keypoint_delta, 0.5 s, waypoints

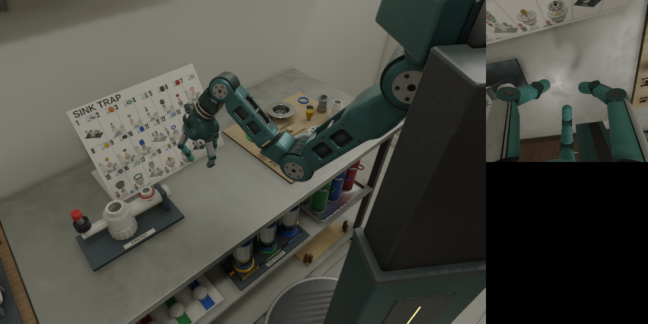R -124 661 740, 0 100 0, 100 0 -2, 50, tips 0 -40 153, 26 15 153, -26 15 153. Base. Camera 783, -1 68 73, 100 2 0

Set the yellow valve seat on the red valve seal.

R562519545527499507475499493t500512499i495497499m505497499 B500500500
